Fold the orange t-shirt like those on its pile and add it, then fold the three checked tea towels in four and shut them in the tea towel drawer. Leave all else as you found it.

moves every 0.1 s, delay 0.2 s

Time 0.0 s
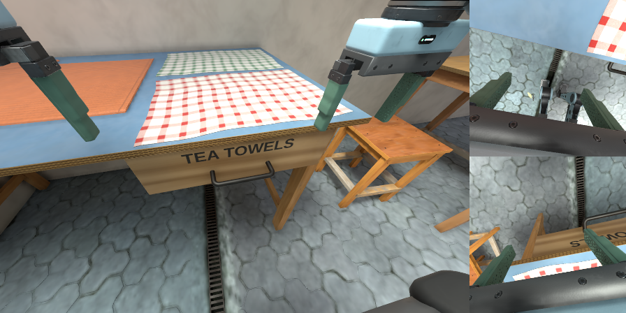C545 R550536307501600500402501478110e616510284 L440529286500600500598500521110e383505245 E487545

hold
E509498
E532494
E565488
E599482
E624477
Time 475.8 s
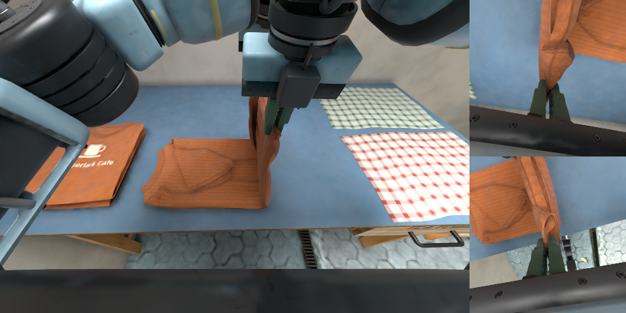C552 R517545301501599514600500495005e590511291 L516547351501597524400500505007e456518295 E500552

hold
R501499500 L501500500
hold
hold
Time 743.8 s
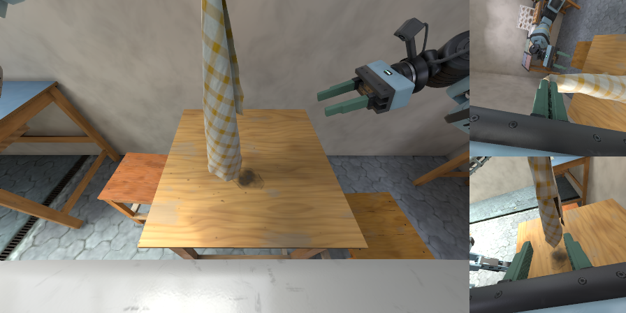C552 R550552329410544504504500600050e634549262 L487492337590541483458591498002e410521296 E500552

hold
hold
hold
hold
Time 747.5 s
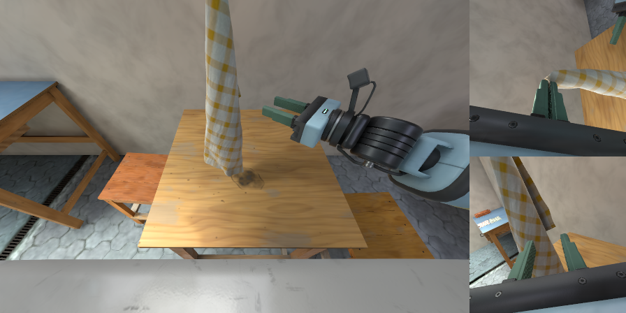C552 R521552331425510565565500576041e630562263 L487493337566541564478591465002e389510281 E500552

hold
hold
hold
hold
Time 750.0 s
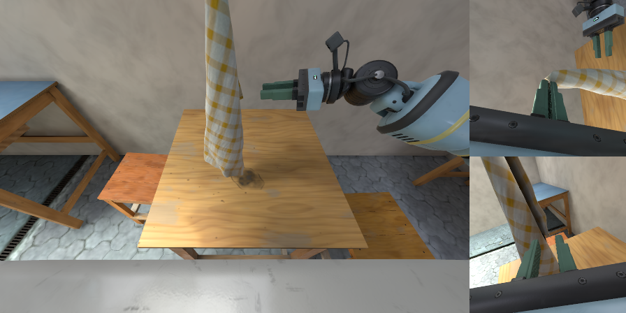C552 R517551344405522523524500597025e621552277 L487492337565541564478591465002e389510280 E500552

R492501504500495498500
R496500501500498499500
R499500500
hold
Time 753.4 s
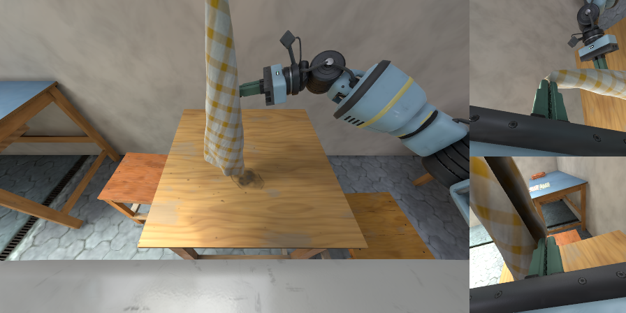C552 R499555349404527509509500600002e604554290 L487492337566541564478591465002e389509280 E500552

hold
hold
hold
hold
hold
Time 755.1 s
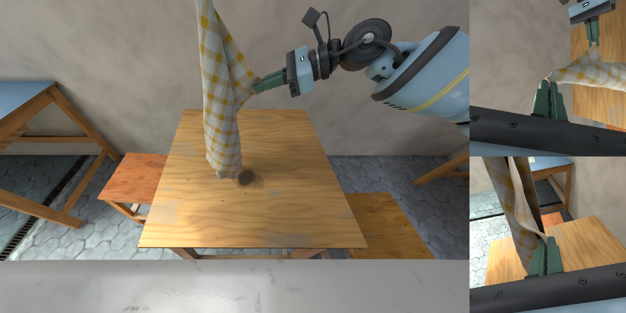C552 R515551348415548520516486598002e615540284 L481499338548551572479586453002e390506279 E500552

R514490498506504488500 L493509502496493503500
R514485498507504488500 L494507502497493502500
R513486498506504488500 L494508502496493502500
R511486498506504489500 L493508501496493502500e503494499
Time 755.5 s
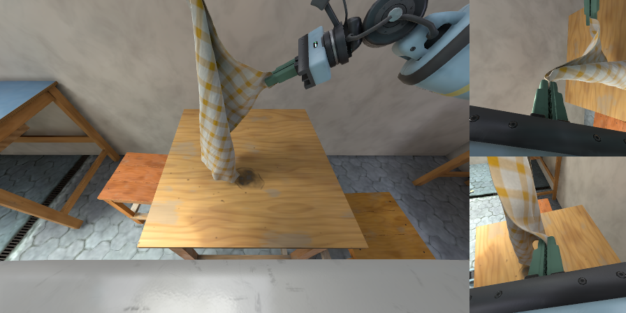C552 R521546347426560529517475595002e617530281 L478503339536557574482582446002e391504279 E500552

R510486498506504489500 L493507501496493502500e503493498
R509485497506504488500 L494507502496493502500
R508485497506504488500 L495507502496493503500
R506484497506504488500 L494506501497493503500
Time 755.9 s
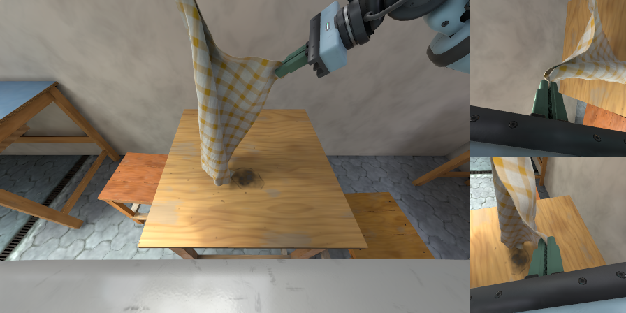C552 R527540346439568540518463591002e618522279 L475506340527562574486578440002e393502279 E500552

R505485497505504488500 L494506501497494502500
R503484497505504488500 L495506501496495501500
R502484497505504488500 L495506501496495501500
R502484497504504487500 L496505501497494502500
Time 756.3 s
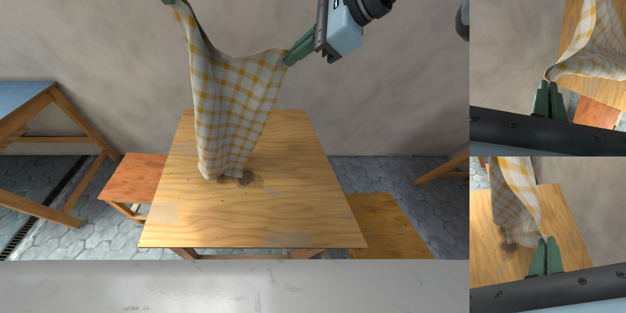C552 R530533345454574549516453587002e616514278 L473509341517566573489575434002e395500280 E500552

R501484496504504487500 L496505500497495502500
R501483496504504487500 L496504500496495501500
R501483496504504487500 L495505501496495501500
R500483496504504488500 L496504501497495501500
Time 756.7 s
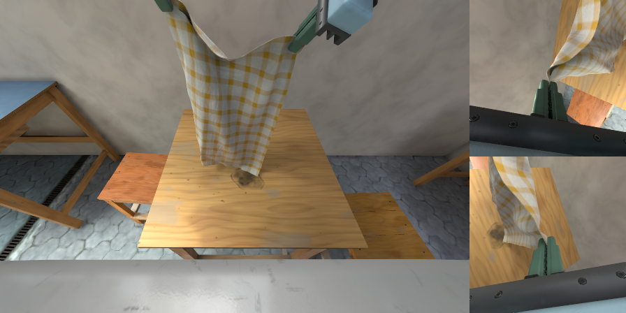C552 R531526344472578556511445583002e610505278 L471511341510571570493571430002e397499280 E500552

R499483496504504488500 L496504500497495502500
R499483495504504488500e482487503 L497504500497495502500
R499486496503503490500e484491504 L497503500497496501500
R499490498502502493500 L498502500498497500500
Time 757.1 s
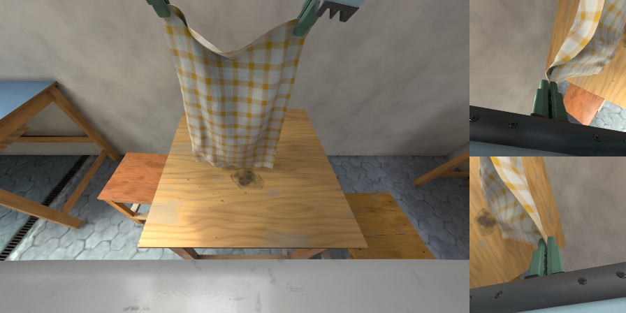C552 R531519342490578561505439579002e603497277 L469513341504574567497567426002e399499281 E500552

R499495499
hold
R500500500
hold
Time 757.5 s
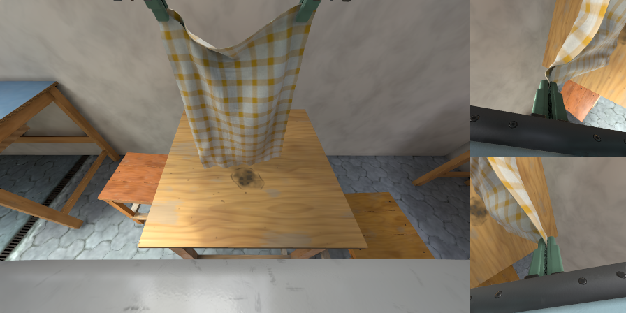C552 R530514341500577564501436577002e598494278 L468514341500576565500565424002e400498281 E500552

hold
hold
hold
hold
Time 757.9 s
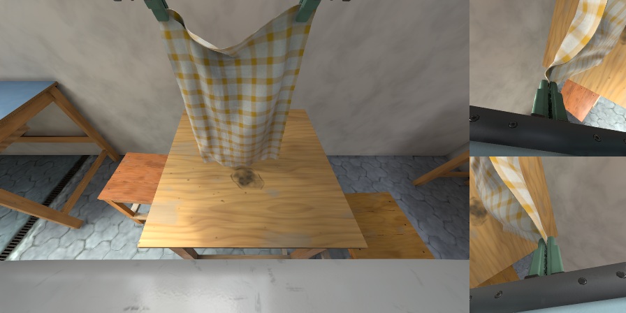C552 R530514341500577564501436577002e598494278 L468514341500576565500565424002e400498281 E500552

hold
hold
hold
hold
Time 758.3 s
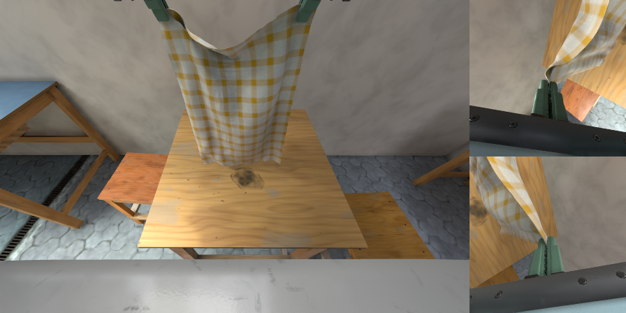C552 R530514341500577564501436577002e598494278 L468514341500576565500565424002e400498281 E500552

hold
hold
hold
hold
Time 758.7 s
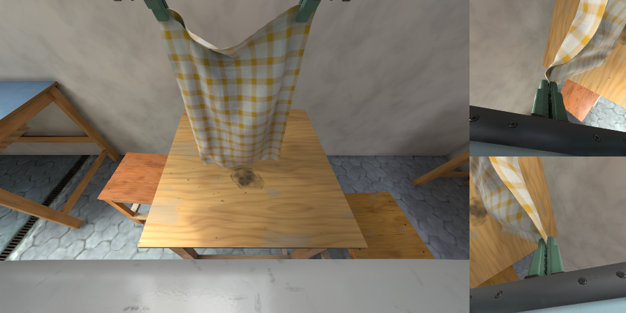C552 R530514341500577564501436577002e598494278 L468514341500576565500565424002e400498281 E500552

hold
hold
hold
hold
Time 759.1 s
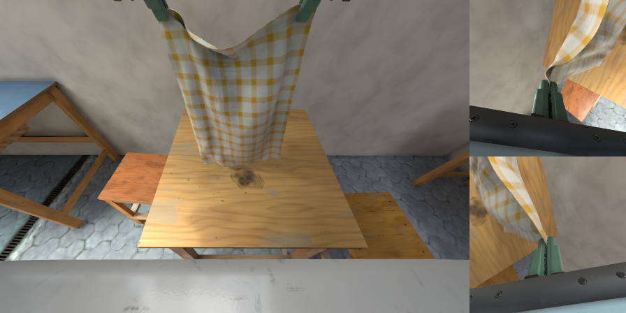C552 R530514341500577564501436577002e598494278 L468514341500576565500565424002e400498281 E500552

hold
hold
hold
hold
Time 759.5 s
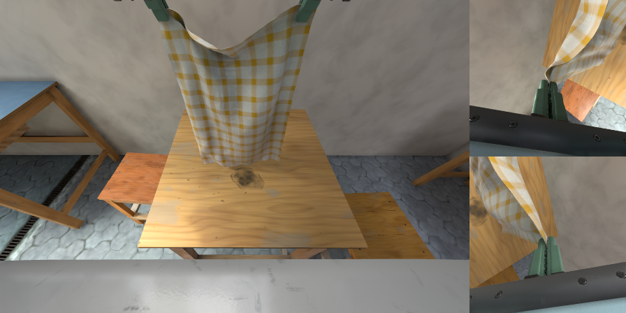C552 R530514341500577564501436577002e598494278 L468514341500576565500565424002e400498281 E500552

hold
hold
hold
hold
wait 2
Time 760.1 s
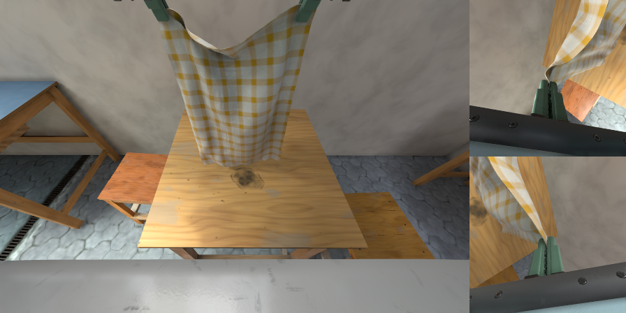C552 R530514341500577564501436577002e598494278 L468514341500576565500565424002e400498281 E500552

R503500505501500499500 L499499506
R506499512502500499500 L498499512501500500500
R509499519503500500500 L498500518502500500500
R510499523503500500500 L498500522503500500500
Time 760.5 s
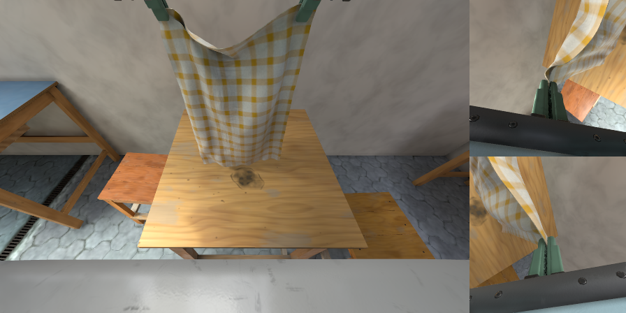C552 R531514342500576565501435576002e598494279 L468514342500576565500565424002e400498282 E500552

R511499524504500500500 L499500523504500500500
R511499524504500500500 L499499523504500500500e505501503
R511499523504500500500 L500499523503500500500
R511499523504499499500 L501499524503500500500
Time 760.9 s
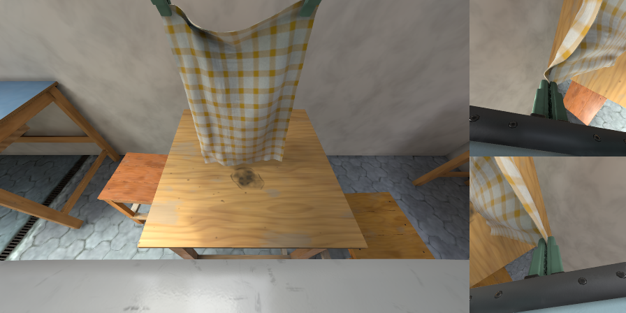C552 R535514350500574568501432574002e599497280 L467514351500574568500568426002e402500284 E500552

R511500524505500500500 L502501524504500500500
R510503525505500500500 L502503524505500500500
R509505524505500500500 L504505523505500500500
R509506523505500500500 L505506522505500500500
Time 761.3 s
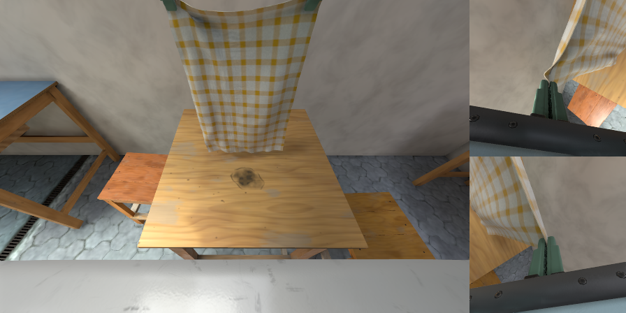C552 R539514360500570572500428570002e600499281 L468514361500570571500571430002e405501286 E500552

R508505518504500500500 L504506518504500500500
R506504512503500500500 L503504512503500500500
R502502506 L501502506
hold
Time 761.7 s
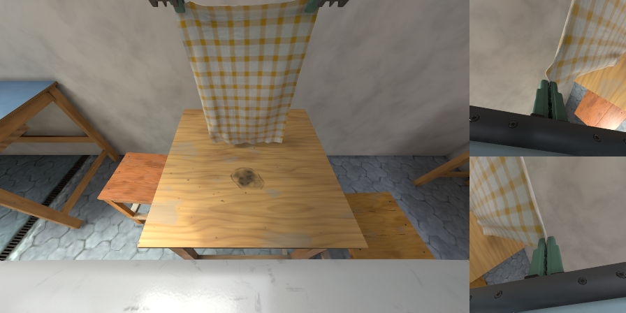C552 R543516370500565576500424565002e600503283 L469516370500566575500575434002e408504289 E500552

hold
hold
hold
hold
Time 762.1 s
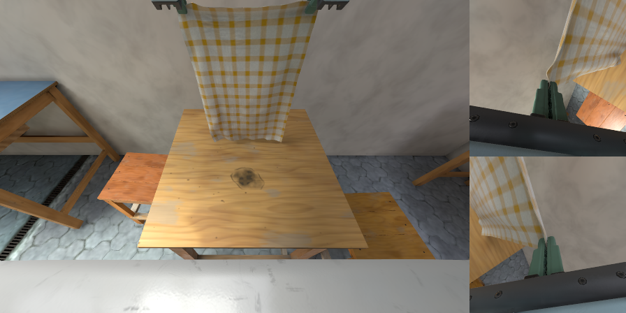C552 R544516372500564577500423564002e600503283 L470517372500565576500576435002e409504289 E500552

hold
hold
hold
hold
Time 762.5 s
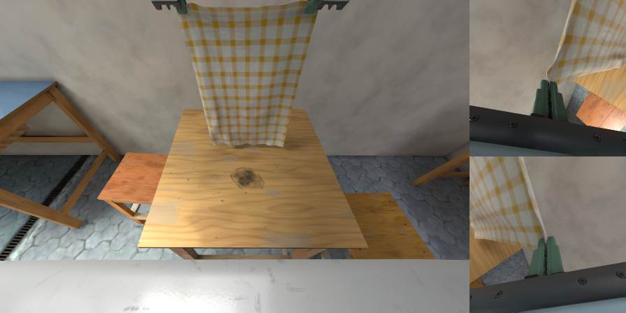C552 R544516372500564577500423564002e600503283 L470517372500565576500576435002e409504289 E500552

hold
hold
hold
hold
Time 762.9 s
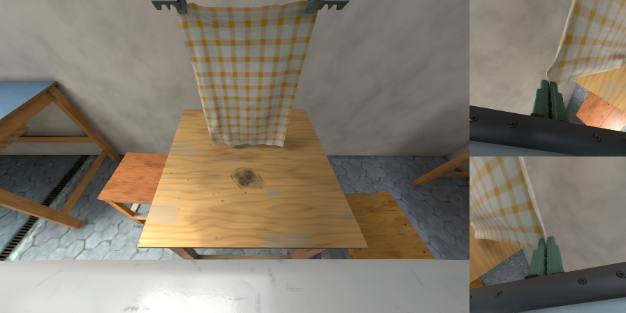C552 R544516372500564577500423564002e600503283 L470517372500565576500576435002e409504289 E500552

hold
hold
hold
hold
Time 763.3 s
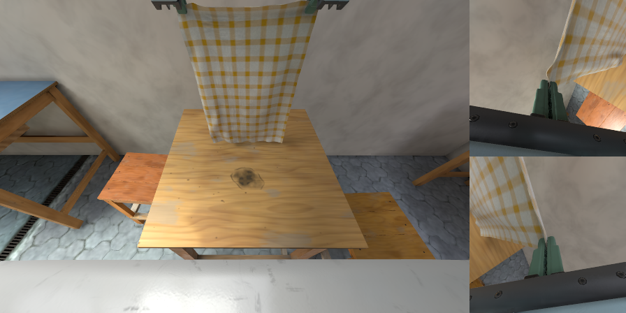C552 R544516372500564577500423564002e600503283 L470517372500565576500576435002e409504289 E500552

hold
hold
hold
hold
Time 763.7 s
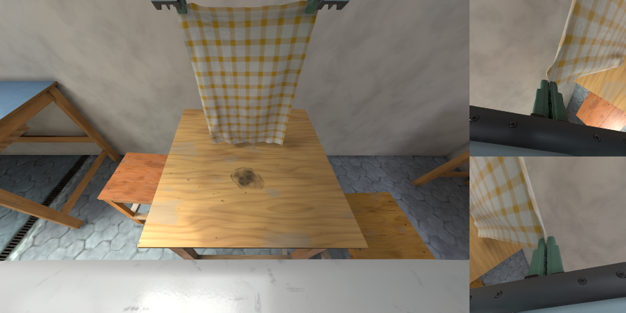C552 R544516372500564577500423564002e600503283 L470517372500565576500576435002e409504289 E500552

hold
hold
hold
R500504494499500500500e503497497 L500504495499500500500
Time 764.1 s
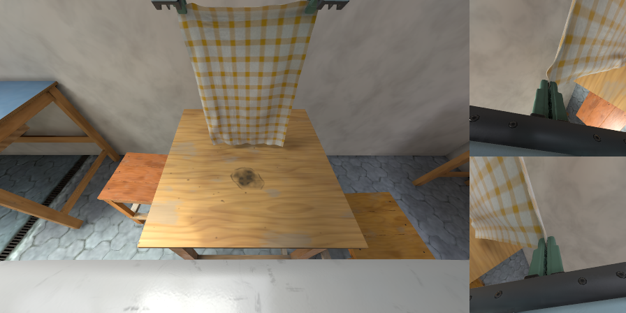C552 R544516372500564577500423564002e600503283 L470517372500565576500576435002e409504289 E500552

R501509488497500500500 L500509489498500500500
R501514481496500500500 L499514482496500500500
R501518477494500500500 L499517477494500500500e490501496
R501518475492500500500 L499517475492500500500e491499495
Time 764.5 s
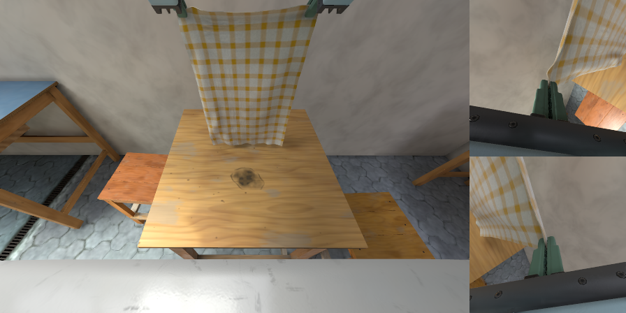C552 R544518369500566576500424566002e602503282 L470519370500566575500575434002e408505289 E500552

R501516474490500500500 L499517474491500500500
R500516473490500500500 L499517473490500500500
R500516472490500500500 L499516473490500500500
R500516472490500500500 L500516473490500501500
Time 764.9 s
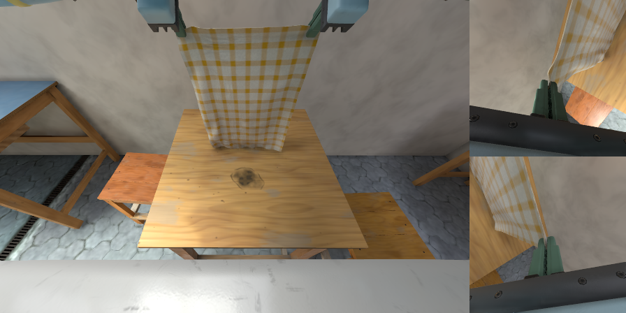C552 R544526359500573568500432573002e606504280 L469526359501573568499568427002e404505287 E500552

R500515472490500500500 L500515472490500500500
R500515472489500500500e505498496 L500515472490500500500e495500497
R500515472489500500500 L499514471489500500500
R500514471490500499500 L500514471489500500500
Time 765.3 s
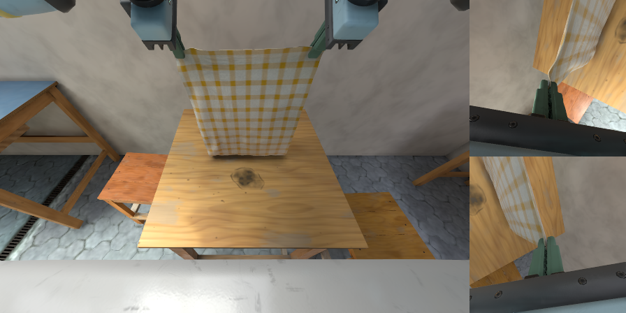C552 R544532347500582557500443582002e608505279 L469532347500582557499557418002e401507287 E500552

R500514471490500500500 L500514471490500500500
R500513471489500500500 L500514472490500500500
R500513471489500500500 L500514471489499500500
R500513471489500500500 L500513471489500500500e497500498
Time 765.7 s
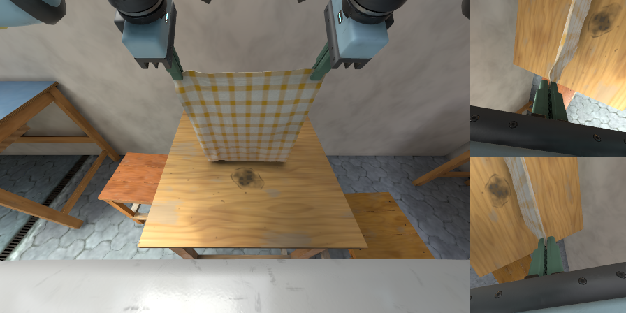C552 R544539334500590544500456590002e611506277 L469539335501590544499544410002e399507286 E500552

R500513471489500500500 L500512471490500500500
R501512471490500500500e503500497 L500512471490500500500
R500511471490500500500e504499496 L500513471489500501500
R500511470489500500500 L499512470489500501500
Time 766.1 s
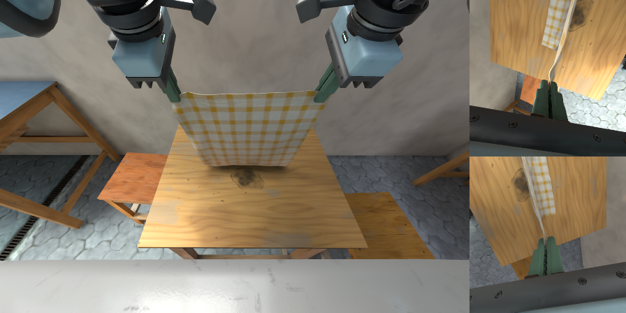C552 R544544322500596530500470596002e613507277 L469544322500595530499530405002e397508285 E500552

R501512470489500500500 L500512470490500500500
R500512470490500500500 L500511470490500500500
R500511470490500500500 L500511470489500500500
R500510470489500500500 L500511470489500500500
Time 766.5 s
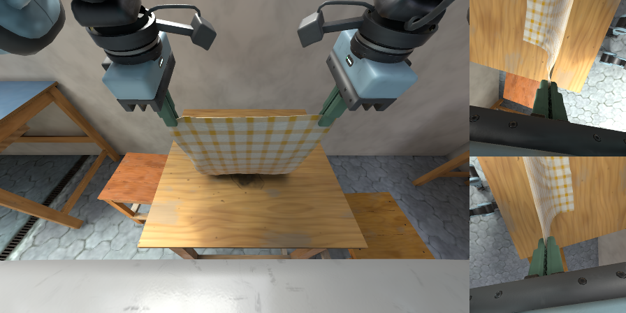C552 R544549309500599515500485599002e615508275 L469550310500599515499515401002e396510285 E500552

R500510471489500500500e503502498 L499510472490500500500e497503499
R500508477491500499500 L499508477492500500500
R500505484494500499500 L500505484494500500500
R500502492 L500502492
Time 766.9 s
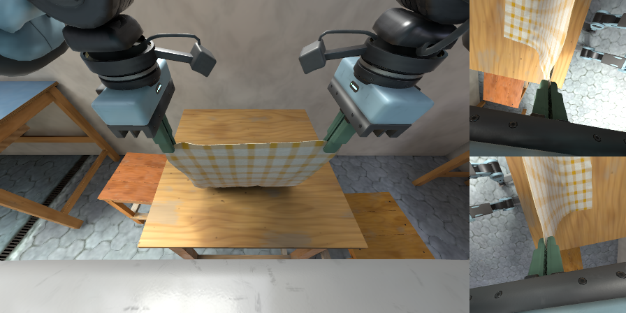C552 R544554296500600500500500600002e616509275 L469554297500600500499500400002e394512285 E500552

hold
R501500500 L500500500
hold
hold
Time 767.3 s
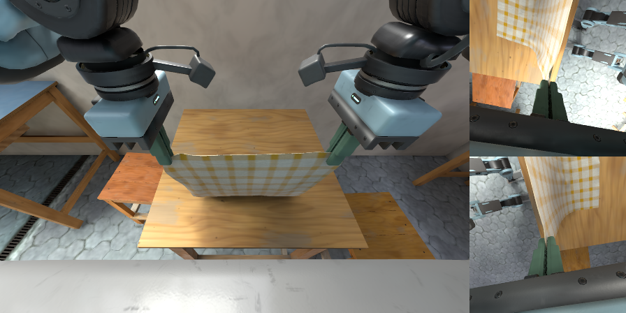C552 R544555292500600495500505600002e616510274 L469555292500600495499495400002e394513285 E500552

hold
hold
hold
hold
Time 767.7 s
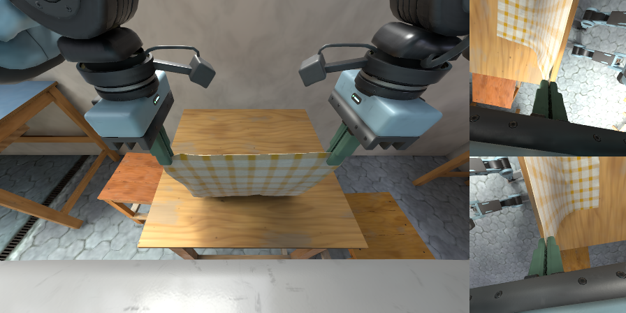C552 R544555292500600495500505600002e617510274 L469555293500600495499495400002e394513285 E500552

hold
hold
hold
hold
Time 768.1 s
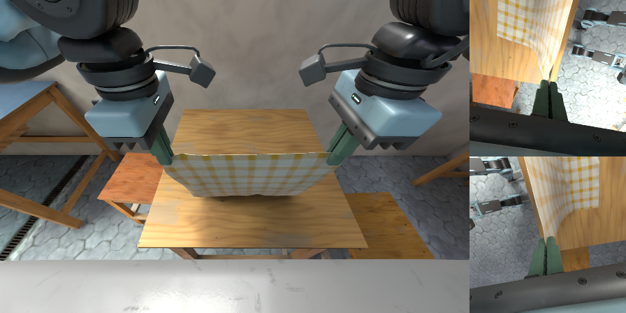C552 R544555292500600495500505600002e617510274 L469555293500600495499495400002e394513285 E500552

hold
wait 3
R500501500 L500501500
R500507500499500500500e500524511 L500507500e502522509
R500515500e499550521 L500515500499500500500e505547518
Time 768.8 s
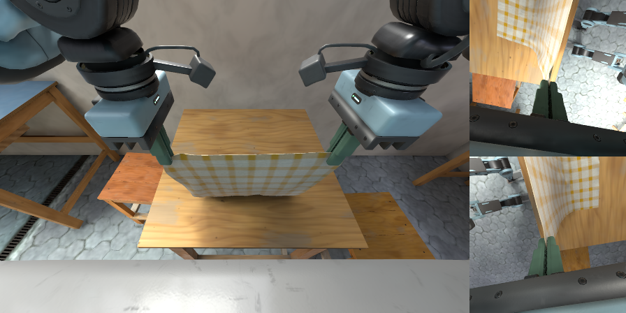C552 R544555292500600495500505600002e617510274 L469555293500600495499495400002e394513285 E500552

R500523501e496563524 L500523501e507559520
R500525500499500500500e494562521 L500525501e509556517
R500523499e492558519 L500523499e509551514
R500517499500500500500e490551517 L500517498e510543512
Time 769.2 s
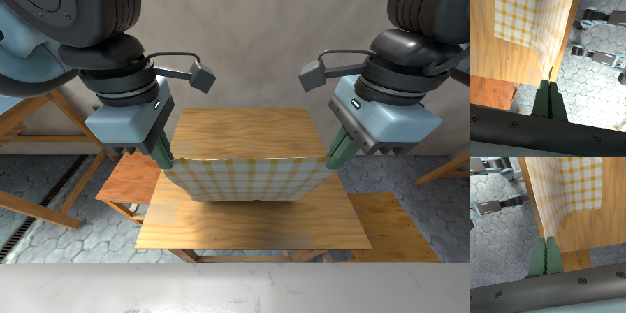C552 R544556290500600494501506600002e616522279 L469557291500600494499494400002e396524289 E500552

R500510499e490538513 L500510499e510532510
Re493519507 L500503500e507517506
R500500499500500500500
hold
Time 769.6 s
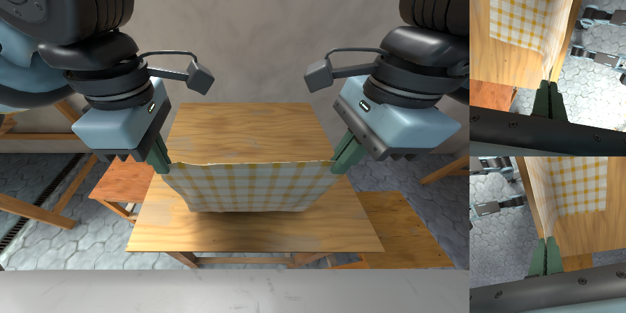C552 R544555287500600494501506600002e612534284 L469555288500600495499495400002e400533292 E500552

hold
hold
hold
R500501499 L500501499
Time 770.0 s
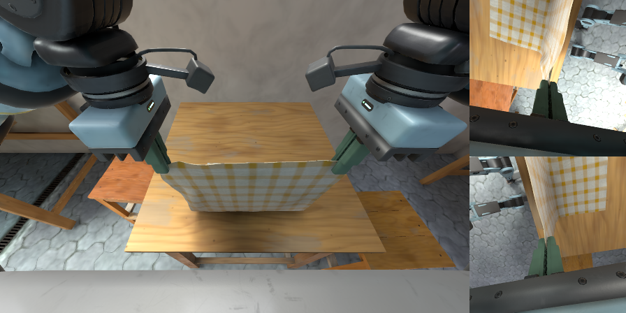C552 R544554287500600495501505600002e611535284 L469555288500600495499495400002e400534292 E500552

R502506495498500500500e505499496 L501505494498500500500e496496498
R503513489495500500500e510496492 L503511489495500500500e496494497
R505519486492500500500e514495489 L505516486493500500500e496496497
R506522486490500500500e514496488 L507520485491500500500e496498498
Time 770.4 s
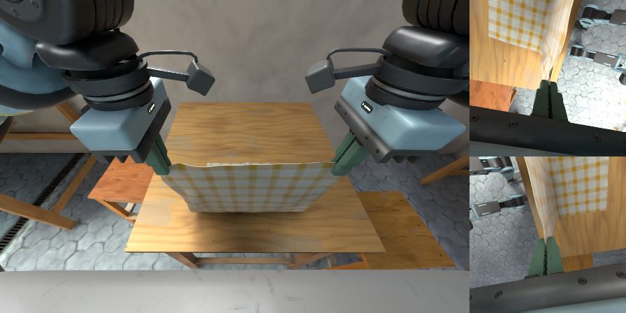C552 R544555286500600494501506600002e612535283 L469555287500600493499493400002e400533292 E500552

R505523488489500500500e512499490 L506521488489499500500e496499498
R504522492490500500500e507505494 L504520492489499500500e498503499
R503520497492500500500 L502519498491500500500e499507500
R501517503494500500500 L502517503494500499500
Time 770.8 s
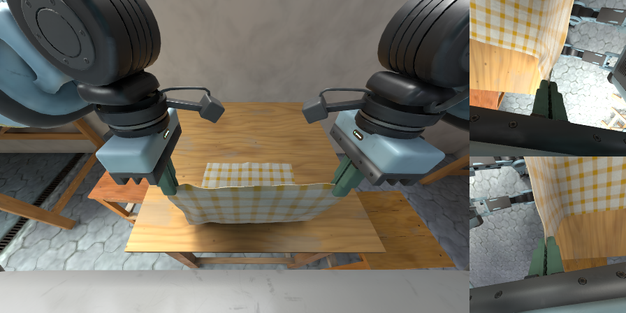C552 R546564280500598480501520598002e618533279 L471563281499598481500481402002e398532291 E500552

R501516512495500500500e499505501 L502516511496500499500
R502515519496500500500e499500501 L502515519497500500500
R503514524498500500500e497500503 L502515524497500500500e503501501
R502514526498500500500 L502515526497500500500e505496502
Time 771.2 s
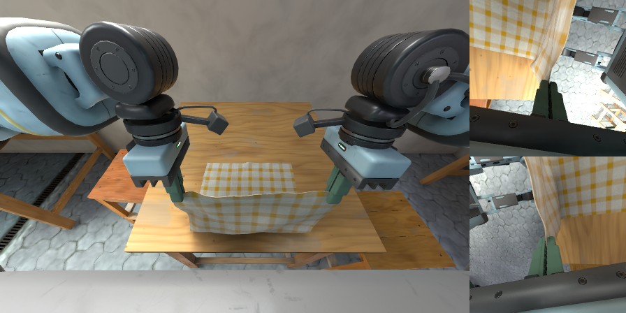C552 R547572282500595470500530595002e619537279 L472571282500596471500471404002e398536291 E500552

R502514524498500500500 L502514525498500500500
R502516521497500500500 L502516522498500500500
R502517519497500500500 L502517520498500500500
R502517518 L502518519498500500500
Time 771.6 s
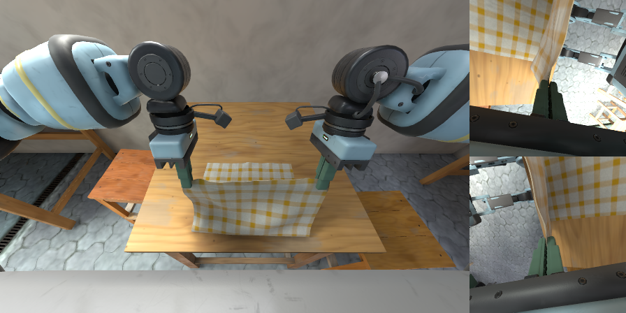C552 R548578292500594466500534594002e617539280 L473577293500594466500466406002e400537292 E500552

R502518518498500500500 L502518518497500500500
R502518518497500500500 L502518518497500500500
R501518518 L501519518498500500500
R501518517498500500500 L501519518498500500500
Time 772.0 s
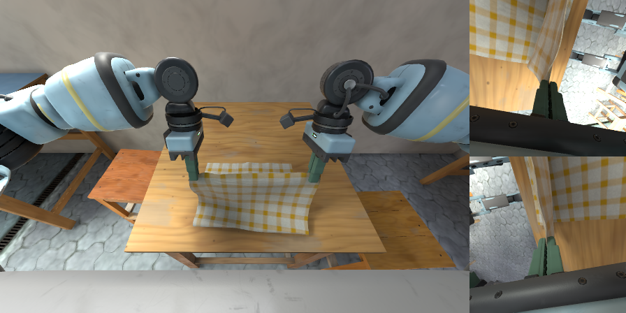C552 R549585300500593462500538593002e614543282 L474584301500593462500462407002e403542294 E500552

R502518517497500500500 L502518517498500500500
R502519517497500500500e490500507 L502518517498500500500
R501518518498500500500e489495508 L502519518498500500500
R501517518498500500500e488499508 L501519518498500500500
